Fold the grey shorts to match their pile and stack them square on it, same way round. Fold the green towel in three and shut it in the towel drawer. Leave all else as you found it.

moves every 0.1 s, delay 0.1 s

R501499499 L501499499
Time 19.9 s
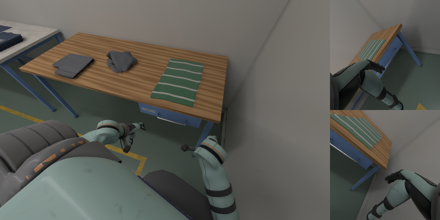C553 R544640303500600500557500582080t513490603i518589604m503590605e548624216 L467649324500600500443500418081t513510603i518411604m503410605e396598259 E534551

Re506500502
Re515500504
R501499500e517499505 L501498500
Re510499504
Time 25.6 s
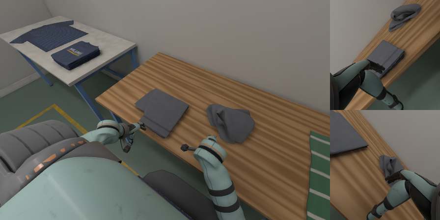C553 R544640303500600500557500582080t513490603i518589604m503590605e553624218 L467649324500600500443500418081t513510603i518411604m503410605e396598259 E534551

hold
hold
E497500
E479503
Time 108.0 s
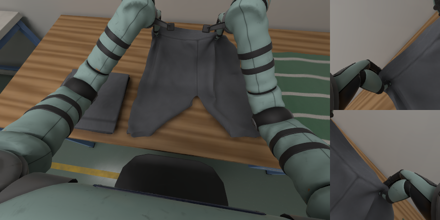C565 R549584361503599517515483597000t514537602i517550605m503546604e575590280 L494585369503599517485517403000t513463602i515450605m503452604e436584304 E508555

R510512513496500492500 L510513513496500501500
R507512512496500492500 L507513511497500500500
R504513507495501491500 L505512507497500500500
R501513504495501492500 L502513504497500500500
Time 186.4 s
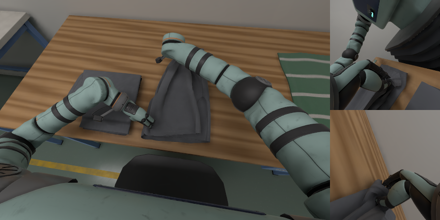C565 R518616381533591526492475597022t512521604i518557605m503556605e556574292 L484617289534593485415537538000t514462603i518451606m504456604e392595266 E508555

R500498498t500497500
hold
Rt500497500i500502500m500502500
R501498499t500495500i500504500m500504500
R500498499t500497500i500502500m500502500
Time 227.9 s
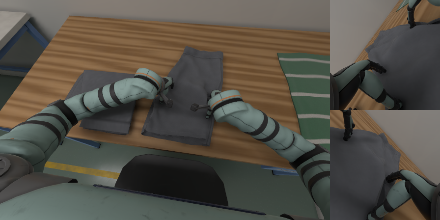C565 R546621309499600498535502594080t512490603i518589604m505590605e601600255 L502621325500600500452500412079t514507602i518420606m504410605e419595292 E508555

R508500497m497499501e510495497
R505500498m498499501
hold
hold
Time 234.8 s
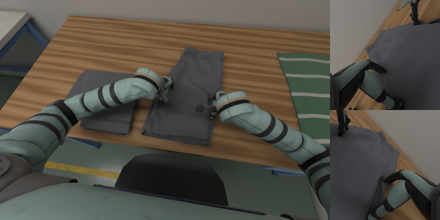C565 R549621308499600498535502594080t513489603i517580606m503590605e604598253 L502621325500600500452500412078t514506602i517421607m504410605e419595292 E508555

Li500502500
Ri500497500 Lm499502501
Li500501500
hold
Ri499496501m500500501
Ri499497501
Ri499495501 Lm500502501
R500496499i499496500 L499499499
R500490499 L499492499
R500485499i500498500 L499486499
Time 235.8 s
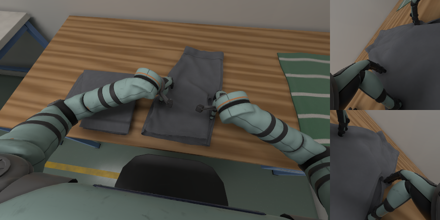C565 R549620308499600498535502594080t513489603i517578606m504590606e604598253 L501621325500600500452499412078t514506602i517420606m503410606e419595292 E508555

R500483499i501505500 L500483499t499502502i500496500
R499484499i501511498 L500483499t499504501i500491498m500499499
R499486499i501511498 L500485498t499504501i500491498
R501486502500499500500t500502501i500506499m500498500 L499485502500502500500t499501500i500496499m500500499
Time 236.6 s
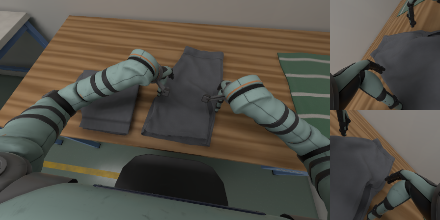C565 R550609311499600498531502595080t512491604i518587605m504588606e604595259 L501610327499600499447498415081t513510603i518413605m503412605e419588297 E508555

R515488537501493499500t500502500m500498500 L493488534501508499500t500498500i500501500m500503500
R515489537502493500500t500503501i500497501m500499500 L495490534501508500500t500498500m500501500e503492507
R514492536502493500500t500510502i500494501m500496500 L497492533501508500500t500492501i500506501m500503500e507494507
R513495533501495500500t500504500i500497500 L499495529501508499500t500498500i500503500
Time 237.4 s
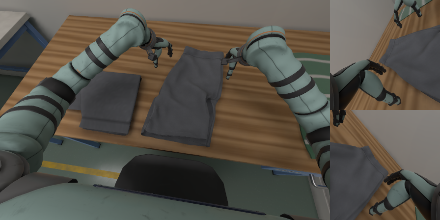C565 R562603342500600499513501599067t513501606i518580606m504583605e606585267 L499603355502600501428502431067t513498605i517421606m503417605e421581302 E508555

R509499525501498500500t500494499i500504499 L503501520503504497500t500506499i500497499m500502500
R508499525501498500500t500498498i500499499m500496499 L504503519503505497500t500501500i500499500
R507499524501498500500t500498499i500499499m500496500 L503504519503505497500t500491500i500505500m500505500
R507499523501498500500t500501499i500497499m500495500 L504505518503504497500t500502499i500500499m500501500
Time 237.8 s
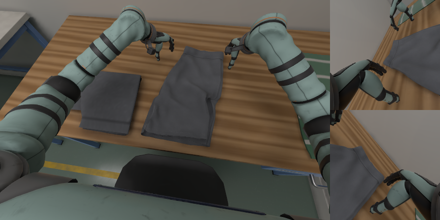C565 R566603354500600499510501599065t513501605i518578606m504579605e603582271 L500605365507600505423508436064t513497605i517422606m503420605e425581304 E508555

R507499523501498500500i500499500m500499500 L504508516503504497500t500493500i500505500m500503500
R505499517501498500500t500512500i500493500m500496500 L503507512503503498500t500506499i500498499m500501500
Rt500502500i500498500m500499500 Li500499500
Rt500508500i500494500m500496500
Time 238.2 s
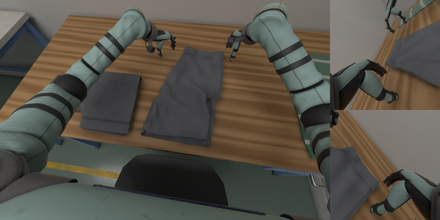C565 R569603363500600500507500600061t513502604i517576605m504576605e600579276 L502608372511599507420513441057t513493605i517425606m503423605e429581304 E508555

Rt500497500i500502500m499500500
Rm500501500
R500499500m500501500
B500499500
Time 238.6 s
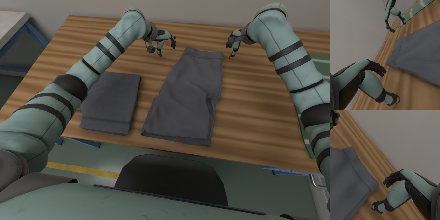C565 R569603364500600500507500600054t513507605i517573605m503574605e600579276 L503608373511599508420514442062t513498604i517423605m503423605e429582305 E508555

B500491500
B500476500
B500463500
B500457500
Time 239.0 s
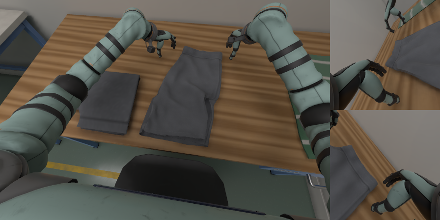C565 R571602364501600500507500600056t513505605i518574605m503574605e603579275 L504608373512599508420514441062t513498604i517423605m503423605e432582304 E508555

B500459499
R498498499 B500471499
B500487500
hold
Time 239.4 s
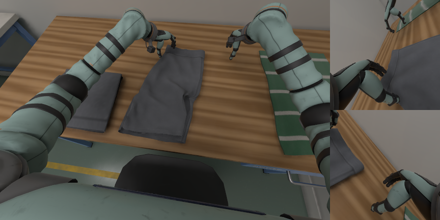C565 R569603364499600500507500600056t513505605i517574605m503574605e598579276 L502608373510599508420513442062t513498604i517423605m503423605e427582305 E508555

hold
hold
hold
hold
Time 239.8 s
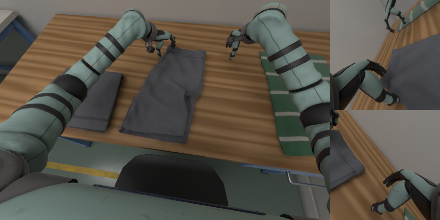C565 R570603364500600500507500600056t513505605i517574605m503574605e602579276 L503608373511599508420514442062t513498604i517423605m503423605e431582304 E508555

hold
hold
hold
R484498505500498500500 L503495504499496501500t500499500i500501500m500501500
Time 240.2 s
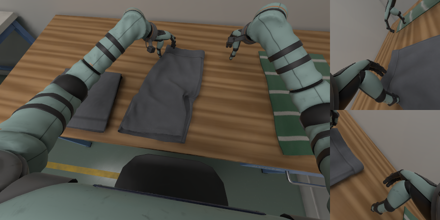C565 R569603364500600500507500600056t513505605i517574605m503574605e600579276 L502608373511599508420514442062t513498604i517423605m503423605e429582304 E508555

R471499512500495500500t500501500i500499500 L507491509497491503500t500498500i500502500m500502500
R468499514500494500500t500500499 L508492511497490503500t500494500i500503500
R470499513500494500500t500501500 L508493511497490503500t500498500i500502500m500502500
R472499511501494500500m500499500 L508494509497489503500t500495500i500503500m500502500
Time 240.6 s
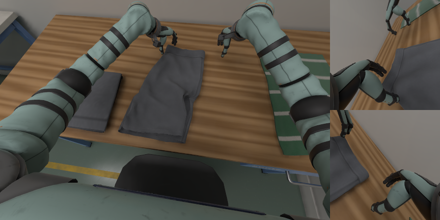C565 R561603368500600500502500600056t513505605i517574605m503574605e593578281 L504606376508600506425510435060t513497604i517425605m503424605e434578307 E508555

R475498510501495500500 L507496508497489503500t499500500i500501500m500502500
R480499509501495500500 L507497507498490503500
R483500509500494500500 L506497507498491503500t500501500
R485501509500495500500 L506499507499493502500
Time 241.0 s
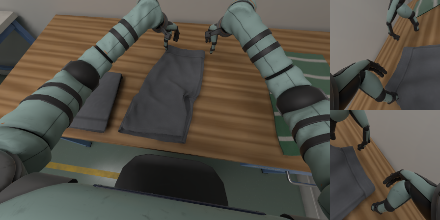C565 R549604374500600500492500600055t513506605i517573605m503573605e585576286 L508605381502600501438502422054t512493604i517427605m504427605e442574310 E508555

R487503508501497500500 L506501507500495501500
R489505507501498500500 L506504506500496500500
R491507507500498500500 L505506505500496500500
R493508505500498500500 L504507503501496500500
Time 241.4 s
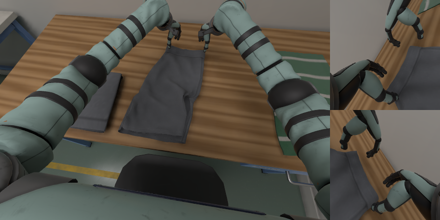C565 R543606378500600500487500599054t513506605i517573605m503573605e579574289 L511606384500600499445500417054t513494604i517427605m504427605e448571311 E508555

R495509503501498500500 L503508502501497500500
R498510501 L502508500500498500500
R499509499 L500508499
R499509498 L500509499
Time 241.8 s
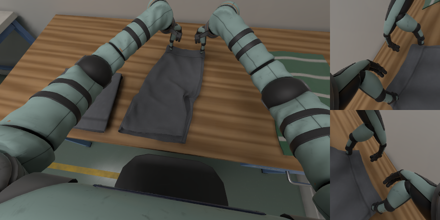C565 R541611381500600500484500599054t513506605i517573605m503573605e575574290 L513611386500600500449500414054t513494604i517427605m504427605e452571310 E508555

R499510499 L500510499
R500511499 L500511498
R500512498 L500512498
R500512498 L499512498
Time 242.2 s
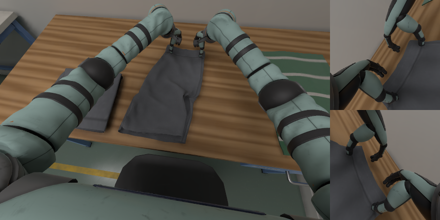C565 R541616381500600500484500599054t513506605i517573605m503573605e574575290 L513616386500600499449500414054t513494604i517427605m504427605e453572310 E508555

R500511498 L499512498
R500506499 L500506498
R500501499
R500500498
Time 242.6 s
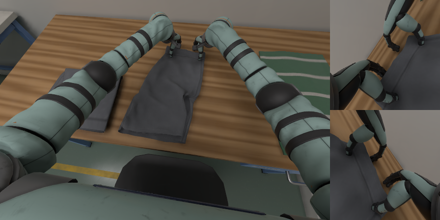C565 R541621381500600500484500599055t512506605i517573605m503573605e573577289 L513621386500600500449500414054t513494604i517427605m504427605e454574309 E508555

L500499499
hold
Lt500501500
R500500499500500500500t501501500i500498500m500498500 Lt500499500i500502500m500502500
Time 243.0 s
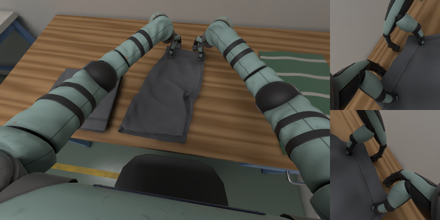C565 R541621381500600500484500599054t512506605i517573605m503573605e573577290 L513621386500600500449500414055t513494604i517427605m504427605e455574309 E508555

R501501499497500499500t501506500i500496500 L501500499499500500500t500494500i500503500
R502501499495500499500t500502500i500498500m500498500 L501501498498500501500t500497500i500502500m500502500
Rt500505500i500497500m500498500 Lt501494500i500503500
R501500498t500514499i500491500m500495500 L500500499t502485499i500509499m500505499
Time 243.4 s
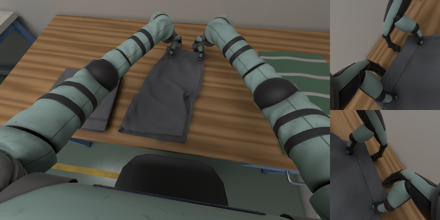C565 R541621381501600495484505599051t513507605i517570605m504572605e571575291 L513622386499600498449498414051t512493604i517429605m504429605e456573309 E508555

Rt500505500i500496500 Lt501495500i500504500m500505500
R502500498t500508500i500495500 L500500498t501492500i500505500
Rt500501500i500499500 Lt500500501i500501500
R501500498t500505500i500496500m500498500 L499500498t501497500i500503500m500505500
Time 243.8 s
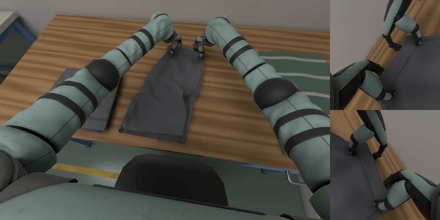C565 R542621381501600495484505599040t513513604i517564605m504567605e571575291 L513621386499600498449497414039t512486604i517435605m504434605e456573309 E508555

Rt501518497i500488498m500493499 Lt501491499i500506500m500503500
R502500497t502530491i500481495m500489497 L499501497t502478494i500514497m500507498
Rt502532489i500480494m500488497 Lt504467489i500521494m500510497
R501500497t502525490i499484494m500489497 L499500498t504471489i500519494m500511497
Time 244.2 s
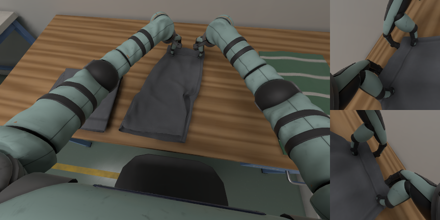C565 R542621380501600495484505599011t514531601i517551603m504559603e572575291 L513622386499600498449497414021t512476603i517445604m504439604e456573309 E508555

Rt501513495i499489497m500492499 L498499497t503481492m500509498
R501499496i499488496m500494500 Lt502485494i499513496m500507499
R501499495i500487496m500496500 L498499496t502484493i499515495m500507499
Rt502511496m500496500 L498499496
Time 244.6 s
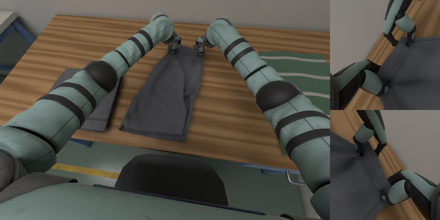C565 R542621379501600495484505599000t513538600i517550603m504551602e573576290 L513622385499600498449498414004t514465600i518449603m504447603e455574309 E508555

R501500496t501510497i500487496 L497500496t502482492i499517494m500508498
R501500495t502512495i500485495m500495499 L497500496i498518493
R500499495t502515493i499483493m500494498 L497500496t502480490i498519492m500508497
R501500495t502517491i498481492m500493497 L497500496i499520492m501509497
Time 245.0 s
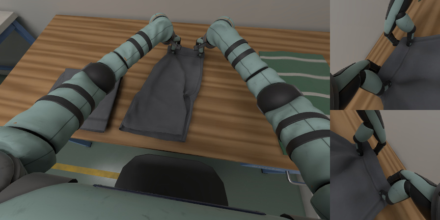C565 R542621378501600496484505599000t514538601i519549605m503549603e574577289 L512621384499600498449498414003t514464601i516449604m503449604e453575309 E508555

R501500495t502519490i498480491m501493497 L496500496t503479490
R501500495i500480491 L496500496
R500500495t503519490m501494498 L496501495t501478489i498520491m500509496
R500500495i497481491 L496501495t501477488i497521491
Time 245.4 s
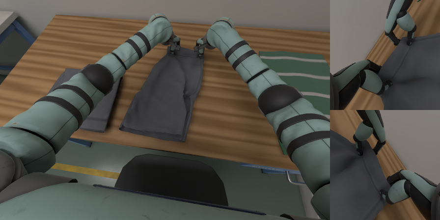C565 R542621377501600496484505599000t514539600i520548605m504547603e575578288 L512621383499600498449498414002t516465602i519450605m505450604e451576308 E508555

Ri498480491m500493498 Lm499510496
Rt503519489
Rt503520489i498479490m500493497 Li498522490
Rm500493497
R501500498t503521489
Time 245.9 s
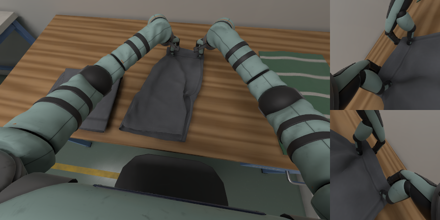C565 R542621376501600496484505599000t513539601i519547605m503546604e576579288 L511621382499600498449498414002t515465602i518450605m503451604e450577308 E508555

R501497499501500500500i497479490 L497498500501500500500
R501494501503500500500m501492497 L498494502502500499500
R501491502504500501500t503521488i497478489 L499491503503500498500
R501489501505500501500m501492496 L499489502503500498500t502476487m501509496
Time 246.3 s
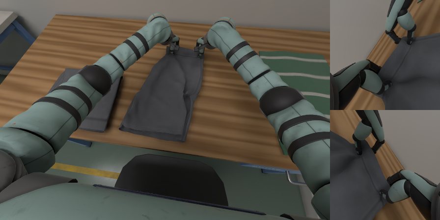C565 R542620377501600498484502599000t513539601i519547606m503546604e577579287 L511620383500600500449500414002t515465602i518450605m503451604e449577308 E508555

R500488500505500501500t503522488i497478489 L499488501503500499500
R500488500505500501500 L500486500504500498500
R501487501504500501500 L500486500504500498500
R500486501504500501500 L499486501503500498500i498522490
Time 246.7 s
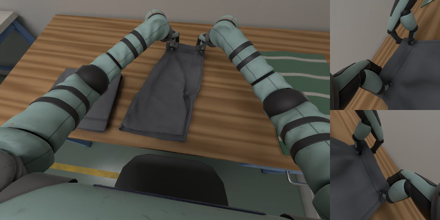C565 R542615378499600506484494599000t513539602i519547606m504545604e579580286 L511615384503600505449506414002t515465602i518450605m503451605e447577308 E508555

R500485500504500500500i497477489m500492496 L499485501503500498500
R501484500504500500500 L500484500503500498500
R501482500503500501500t503523487 L500482499503500498500m500510496
R500483499503500501500m501492496 L500483500503500498500t501475487
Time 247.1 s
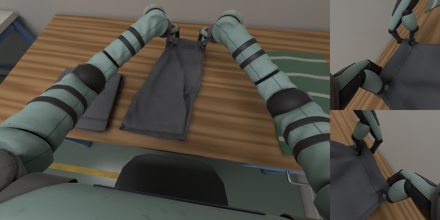C565 R543609379498599511484489598000t513538602i519547606m503545604e581579286 L511609385506599510449511415002t516465602i519450606m503451605e445576308 E508555

R499489499 L500489500502500499500
Ri497477488 Li497522489
Rm501491495 Lt501474486i497523489
Lm502510495
hold
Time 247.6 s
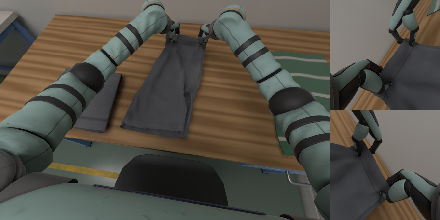C565 R542605379498599513484486598000t513538602i519547606m503545604e582578286 L511606385507599512449514415001t516465603i519450606m502452605e444576309 E508555

hold
R501498498 L500498498t501474486
L500498497
hold
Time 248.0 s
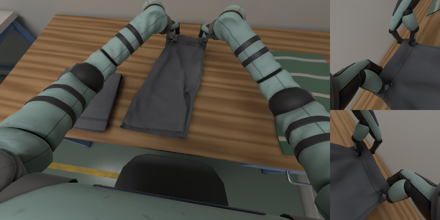C565 R542605379498599513484486598000t513538602i519547606m503545604e582578286 L511605385507599512449514415002t516465603i519450606m504452605e444576309 E508555

hold
hold
R499490495504500501500e506499499 L499490495503500498500
R499482492506499501500 L498482492505500497500
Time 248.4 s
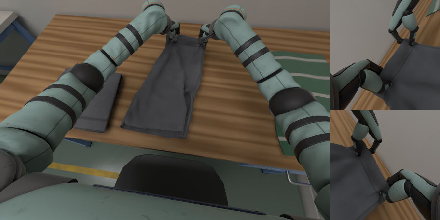C565 R542605379498599514484486598000t513538602i519547606m503545604e582578286 L511605385508599512449515415002t516465603i519450606m504452605e444576309 E508555

R498480490507499501500 L497480490506500497500
R498481489507499501500 L497480489506500497500
R497482488506499502500 L497481489506500496500e487502498
R498482488506499502500 L497483488506500496500
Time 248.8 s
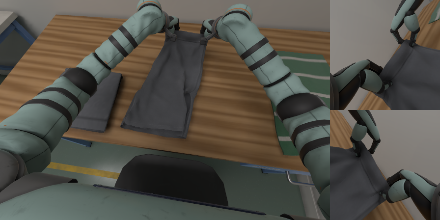C565 R542597375496597525483475595000t513538602i519547606m503545604e587580283 L510597381513597522451525417001t516465603i519450606m504452605e438578308 E508555

R498484488506498501500 L497484487505500497500
R497484487507498501500 L497484487505500497500
R497485486507499502500 L497485486506500496500
R497486485506500502500 L496485485506500496500
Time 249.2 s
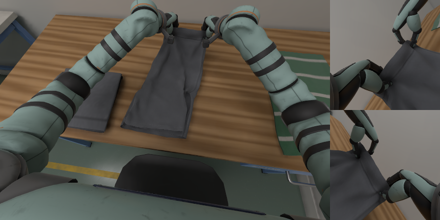C565 R540590370493594534481465592000t513538602i519547606m503545604e591582280 L509590376518594530452535419001t516465603i519450606m504452605e432580306 E508555

R497486484506500501500 L496486484506500497500
R497486483507500501500 L496487483506500497500
R496488482507500502500 L496487482505500496500
R496488481506500502500 L496488481505500496500
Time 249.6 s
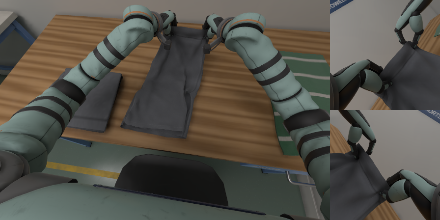C565 R539584364491589544482455588000t513538602i519547606m503545604e594585276 L507584369523589538455545423001t516464603i519450606m504452605e427584303 E508555

R496488480506500501500 L495488480506500497500
R496489479507500501500 L495489479506500497500
R496489478507500501500 L496490478506500497500
R496491479506500502500 L496491479505500497500
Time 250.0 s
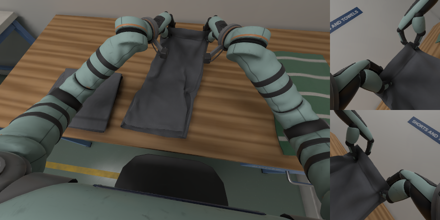C565 R537580355490584553483446583000t513538602i519547606m503545604e596590271 L505580361527584546457554427001t516464603i519450606m504451605e423588298 E508555

R497494487 L497494487503500498500
L499497496
R500499499
hold
